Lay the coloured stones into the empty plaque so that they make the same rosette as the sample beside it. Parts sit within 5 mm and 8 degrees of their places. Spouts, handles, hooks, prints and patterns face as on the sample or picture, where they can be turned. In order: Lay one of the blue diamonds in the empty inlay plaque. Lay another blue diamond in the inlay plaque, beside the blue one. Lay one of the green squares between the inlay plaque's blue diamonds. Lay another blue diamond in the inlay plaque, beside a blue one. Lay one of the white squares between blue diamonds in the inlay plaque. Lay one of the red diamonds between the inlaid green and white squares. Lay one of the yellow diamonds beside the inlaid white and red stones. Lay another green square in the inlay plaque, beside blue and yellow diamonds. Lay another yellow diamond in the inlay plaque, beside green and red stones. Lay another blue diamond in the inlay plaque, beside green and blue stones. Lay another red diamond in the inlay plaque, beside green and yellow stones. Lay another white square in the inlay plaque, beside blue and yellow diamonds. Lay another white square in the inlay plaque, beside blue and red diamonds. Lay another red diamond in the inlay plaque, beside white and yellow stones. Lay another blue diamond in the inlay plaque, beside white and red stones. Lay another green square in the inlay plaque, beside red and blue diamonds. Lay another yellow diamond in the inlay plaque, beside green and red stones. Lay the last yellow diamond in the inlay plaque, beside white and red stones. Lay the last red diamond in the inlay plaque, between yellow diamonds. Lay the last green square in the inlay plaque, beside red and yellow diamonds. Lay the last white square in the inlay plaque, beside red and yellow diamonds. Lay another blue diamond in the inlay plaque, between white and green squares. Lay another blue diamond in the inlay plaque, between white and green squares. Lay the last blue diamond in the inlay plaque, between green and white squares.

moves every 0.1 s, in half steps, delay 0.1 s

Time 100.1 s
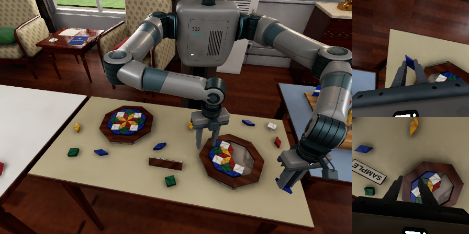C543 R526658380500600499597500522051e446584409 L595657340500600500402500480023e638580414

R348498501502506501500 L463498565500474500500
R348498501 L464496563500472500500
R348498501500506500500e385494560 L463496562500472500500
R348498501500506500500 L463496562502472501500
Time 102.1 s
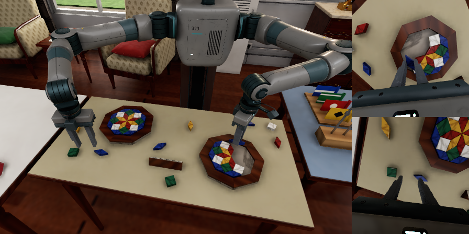C543 R409659378501600500600499507051e384584459 L565657387500600500441500419023e645577417

R401516500 L477516542502478501500
R437512501499504502500 L486512527502484501500
R467504501
L500502507
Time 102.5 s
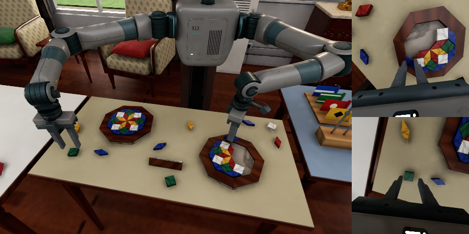C543 R393661378501600500600499505051e383585462 L561659393500600500451500413023e643578416

hold
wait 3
R503498502
R506498502 L504500501
R506496502
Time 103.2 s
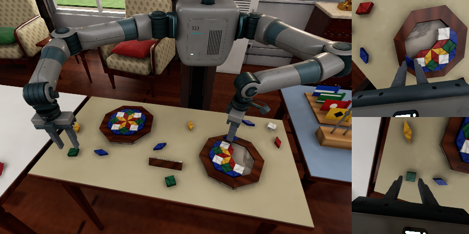C543 R392661377500600500600500504051e383585462 L561660393500600501452501412023e642578415

R506496502
hold
hold
hold
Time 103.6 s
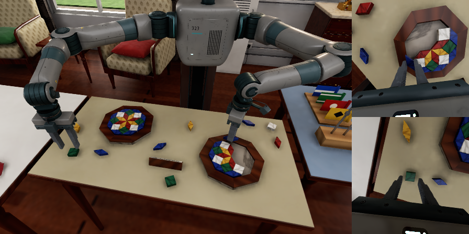C543 R393661377500600500600500504051e383585462 L562660393500600501452500412023e643578416

R502508501 L502510501
R502520501 L504518501
R500528503 L503520500
R503528502 L502514497497500500500
R503524502 L502506497
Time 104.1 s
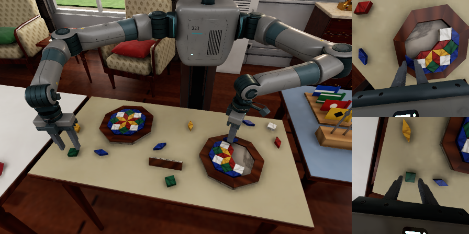C543 R393664377500600500600500504051e383586462 L562662393500600501452501412023e643580416

R503522502 L502502497
R502516501 L501504498
R502512501 L501506498
R502508501 L499508502
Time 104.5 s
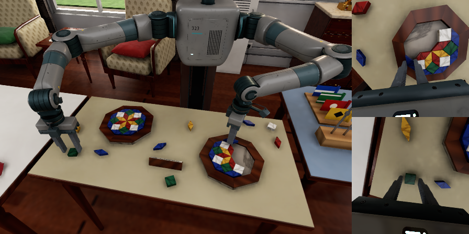C543 R393668377500600500600500504051e383587462 L562663392500600500452500412023e643581415

L499508504e492500497
R500502503
hold
hold
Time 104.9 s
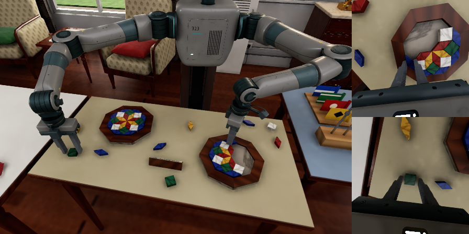C543 R393670377500600500600500504051e383588462 L562665392500600499452500412023e642580415

R502496501500500500460 L502498501500500500510
R503496502500500500460 L502498501500500500507
R503496502500500500463
hold
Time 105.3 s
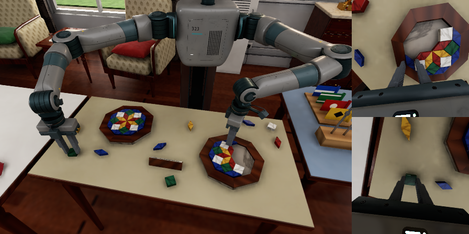C543 R393670377500600500600500504034e383588462 L561665392500600500452500412032e642580415

R502494501 L502494501
R503474502500496500500 L503478502500502500500
R510452503500492500500e502482494 L505458504
R528440503500484500500e502476494 L509452509500506500500
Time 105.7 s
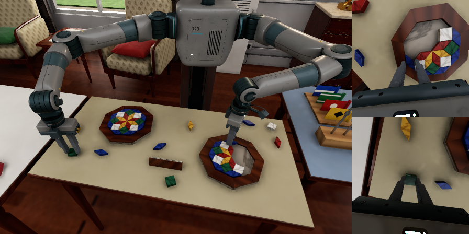C543 R393669377500600500600500505034e383588462 L561664392500600500452500412030e642580415

R549442504500474500500 L513456512500510500510
R578456505500466500500 L522468521500514500500
R605466505500462500500 L530474524500514500500
R626474507500460500500 L534480527500516500500
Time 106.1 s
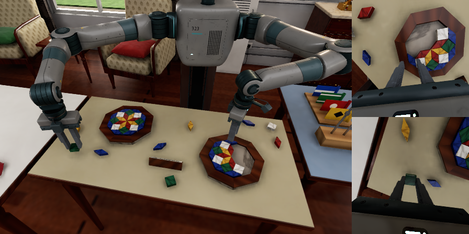C543 R399661378500600500599500517034e383584462 L563657394500600500448500415040e644576416

R639478507500460500500 L539488531500516500500
R645484509501460498500 L540494534500516500500
R647490508501460498500e532494446 L540498534500514500500
R647494508501460498500e539494439 L540498534500514500500
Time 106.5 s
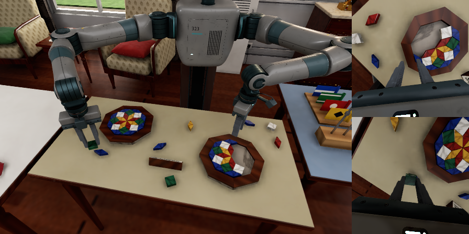C543 R420657379500600500593501538034e386584457 L569655398500600499441500420040e650575420

R649496506500460500500e545496434 L541498532500516500500
R647498508500460500500e551500430 L540498534500516500500
R649498509500460500500e556500427 L540498534502516501500
R647498508501460498500 L540498534502516501500
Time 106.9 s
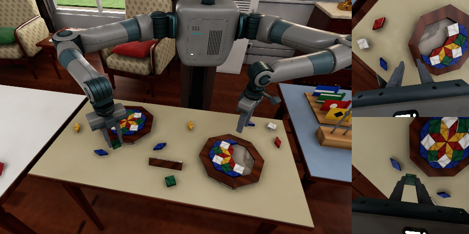C543 R443657379500600500582500558034e392583447 L575655403500600499434499425040e657574424

R647498508501460498500 L540498534501516498500
R649498506501458498500 L541500535501514498500
R649498506500458500500 L540500534500514500500
R649498509498458499500 L540498534500516500500
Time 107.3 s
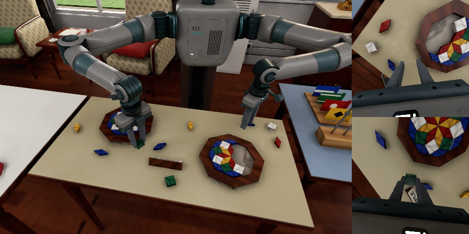C543 R467657380500600500567500574034e402583435 L581655408500600500428500431040e663575428

R649496509498460499500e595498423 L540498534500516500500
R647496508498460499500 L540498534500516500500
R647496508500460500500 L540498534500516500500
R647498508500460500500 L538498533500514500500
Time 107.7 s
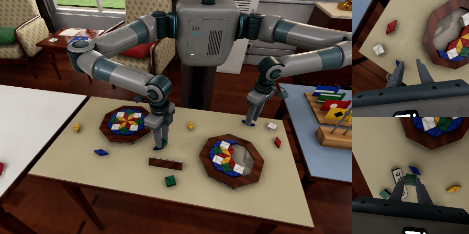C543 R491657382500600500548500588034e417583423 L587655413500600500422500438040e669575433

R647498508501460498500 L538498533500514500500
R647498508500460497500 L538498533500516500500
R646498507500460497500 L537498534500516500500e531498535
R647498508498460499500 L537498534500516500500
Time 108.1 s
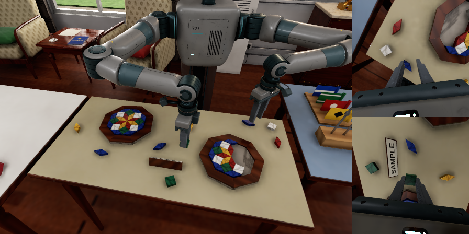C543 R514657383500600501527500596034e435584413 L594655418500600499417500444040e675576439

R646498507498460499500 L537498534500516500500
R646498507498460499500 L537500534501516498500
R646498507498460499500 L539500535501514498500
R643502507498460499500 L537498534501514498500
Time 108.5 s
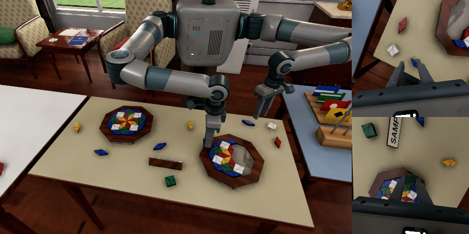C543 R538657384500600500505500600034e456584407 L600655423500600499412499452040e681576446

R636508507498460499500 L535498533500514500500
R617512509498460499500 L530498527500514500500
R596516508498464499500 L524498522500514500500
R561512505498476499500 L514498515
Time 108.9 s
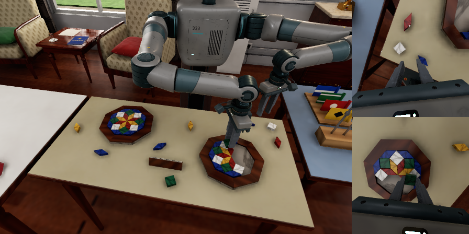C543 R560658384499600500483500598034e478585405 L606655428500600500409500459040e686576453

hold
hold
R500498503501498498500
hold
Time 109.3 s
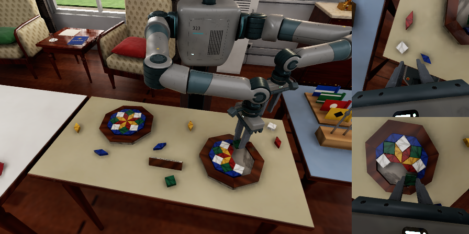C543 R568660385500600500473500596034e485587405 L608655430500600500407500463040e688577455

hold
hold
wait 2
R494498501 L496498502
L494498501
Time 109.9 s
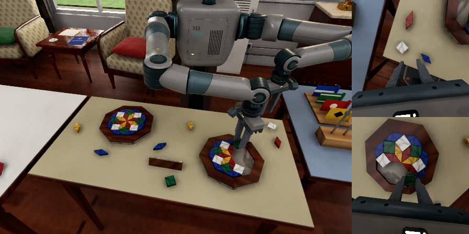C543 R568660385500600500472500596034e485587405 L608655430500600500407500463040e688577455

hold
R496498502
hold
hold
